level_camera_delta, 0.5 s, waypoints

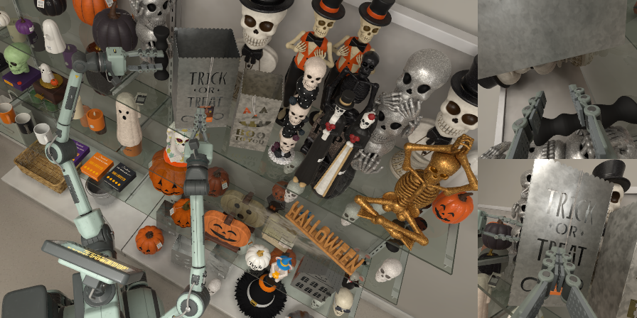R 21 879 812, -3 -21 98, 100 0 3, 0. L -140 870 1028, 95 6 30, -6 100 -1, 44. Camera 2412, 13 80 59, 99 -16 0

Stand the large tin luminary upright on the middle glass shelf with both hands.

R504499513496504499500 L587507487498512504500
